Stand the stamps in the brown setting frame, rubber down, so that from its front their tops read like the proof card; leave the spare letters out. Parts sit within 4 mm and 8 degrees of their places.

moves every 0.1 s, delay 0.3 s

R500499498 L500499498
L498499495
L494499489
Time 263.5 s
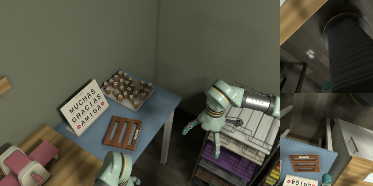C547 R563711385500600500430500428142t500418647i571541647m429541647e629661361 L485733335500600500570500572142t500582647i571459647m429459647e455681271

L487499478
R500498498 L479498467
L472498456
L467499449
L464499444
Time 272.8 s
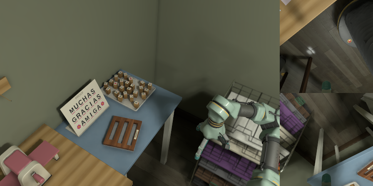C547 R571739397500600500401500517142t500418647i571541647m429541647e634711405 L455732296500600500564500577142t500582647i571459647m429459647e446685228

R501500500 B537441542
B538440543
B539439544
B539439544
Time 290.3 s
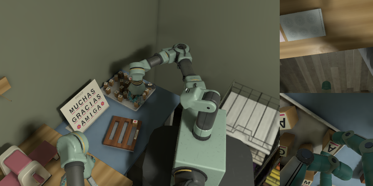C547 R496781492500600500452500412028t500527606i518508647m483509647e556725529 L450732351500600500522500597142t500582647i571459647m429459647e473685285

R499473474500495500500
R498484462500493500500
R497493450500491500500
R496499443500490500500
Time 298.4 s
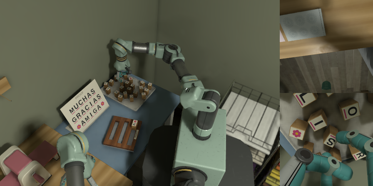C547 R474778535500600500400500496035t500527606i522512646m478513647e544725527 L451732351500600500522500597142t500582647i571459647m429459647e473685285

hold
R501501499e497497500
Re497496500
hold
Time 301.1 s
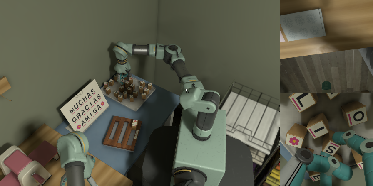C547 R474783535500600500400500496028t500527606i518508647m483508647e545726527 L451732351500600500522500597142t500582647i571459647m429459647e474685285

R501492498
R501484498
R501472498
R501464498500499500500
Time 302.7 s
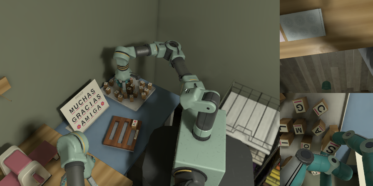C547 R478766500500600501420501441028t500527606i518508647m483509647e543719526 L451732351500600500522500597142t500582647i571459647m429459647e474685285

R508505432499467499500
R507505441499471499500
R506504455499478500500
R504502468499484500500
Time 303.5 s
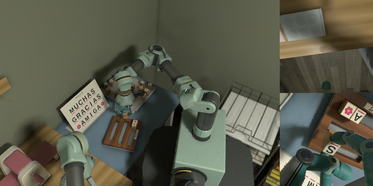C547 R482769460500600500475500403028t500527606i518508647m483509647e522720518 L450732351500600500522500597142t500582647i571459647m429459647e474685285

hold
hold
hold
hold
R501500500
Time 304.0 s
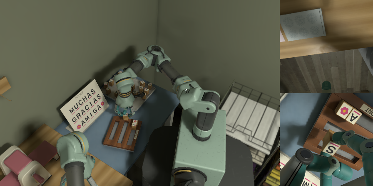C547 R482769459500600500477501403028t500527606i518508647m483509647e520720517 L450732351500600500522500597142t500582647i571459647m429459647e474685285

hold
hold
R501499500
hold
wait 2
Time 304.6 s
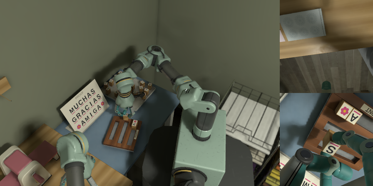C547 R482770459500600500477501403028t500527606i518508647m483509647e520720517 L450732351500600500522500597142t500582647i571459647m429459647e474685285

R501501500500501501500
R502503499
R502509499500501501500
R501514499500501501500
R501518500
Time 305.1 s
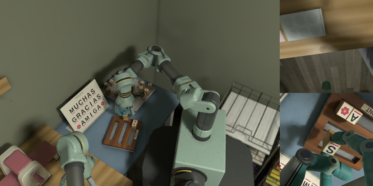C547 R482770459500600500476500403028t500527606i518508647m483509647e520720517 L450732351500600500522500597142t500582647i571459647m429459647e474685285

R501521500
R501519501
R501516501
R501511501
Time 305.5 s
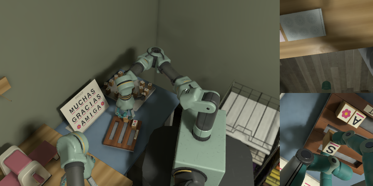C547 R482775459499600500475500403028t500527606i518508647m483509647e520723517 L450732351500600500522500597142t500582647i571459647m429459647e474685285

R502508501
hold
hold
R501500500
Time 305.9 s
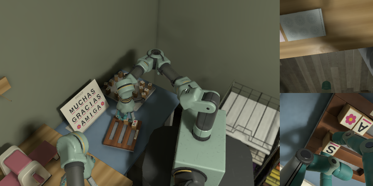C547 R482780459499600500475500403028t500527606i518508647m483509647e521726518 L450732351500600500522500597142t500582647i571459647m429459647e474685285

hold
hold
hold
Ri505503500m495503500
Ri508505500m492505500
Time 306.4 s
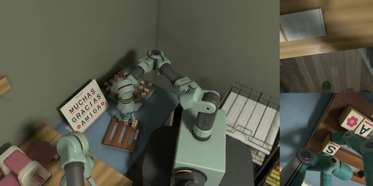C547 R482781460499600500475500403028t500527606i518508647m483509647e521727518 L450732351500600500522500597142t500582647i571459647m429459647e474685285

Ri510506500m490506500
Ri505503500m494503500
Ri499500500m501500500
Ri495497501m504498500
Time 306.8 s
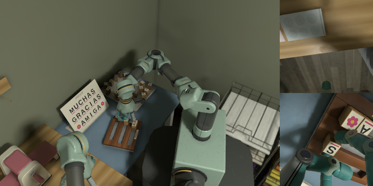C547 R482781460499600500475500403036t500527606i523511647m478512647e521727518 L450732351500600500522500597142t500582647i571459647m429459647e474685285

Ri492496501m505498500
Ri495498500
Ri499500500
Ri502502499
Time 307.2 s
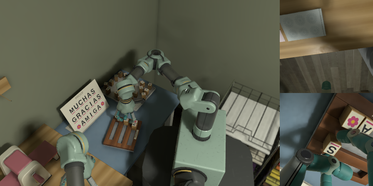C547 R482781460499600500475500403037t500527606i523512647m477513647e521727518 L450732351500600500522500597142t500582647i571459647m429459647e474685285

hold
hold
R501493499i501501500m499501500
R501487500e500490501
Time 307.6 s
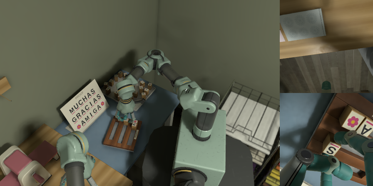C547 R482781460499600500475500403033t500527606i520511647m479512647e521727518 L450732351500600500522500597142t500582647i571459647m429459647e474685285

R502479506
R504476515
R507480531500501500500
R511487546
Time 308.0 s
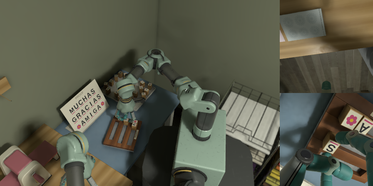C547 R482779460499600500475500403035t500527606i521512646m479512647e521726518 L450732351500600500522500597142t500582647i571459647m429459647e474685285

R514494561500502500500
R516499571500502499500
R517502575500503499500
R517505575
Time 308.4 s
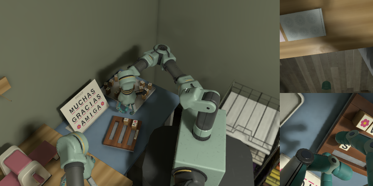C547 R484773470499600500475500403035t500527606i521512646m478513647e529721522 L450733350500600500522500597142t500582647i571459647m429459647e473685285

R516506569500502500500
R514507561501502500500
R512506547501502500500
R509504533
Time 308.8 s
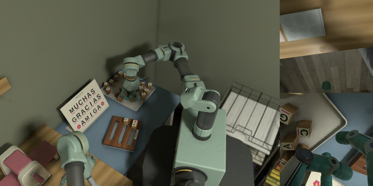C547 R490775494500600500472500404035t500527606i521512646m478513647e549722528 L451732351500600500522500597142t500582647i571459647m429459647e473685285

R505501519
hold
R501499502
hold
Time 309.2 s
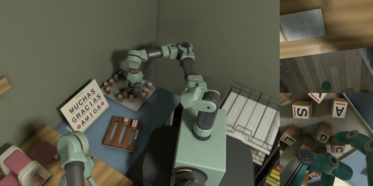C547 R493777510500600500470500405035t500527606i521512646m478513647e560723529 L451732351500600500522500597142t500582647i571459647m429459647e473685285

hold
hold
hold
hold
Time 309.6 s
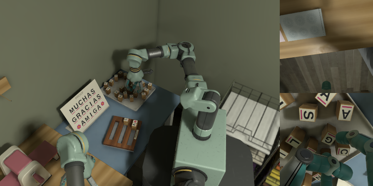C547 R493777511500600500470500405035t500527606i521512646m478513647e561723529 L450732351500600500522500597142t500582647i571459647m429459647e473685285

R500498498
hold
hold
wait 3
R502503500
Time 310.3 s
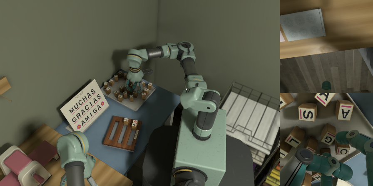C547 R493777511500600500470500405035t500527606i521512646m478513647e561723529 L451732351500600500522500597142t500582647i571459647m429459647e473685285

R502508501
R502512501
R502513501
R501511500
R501508499
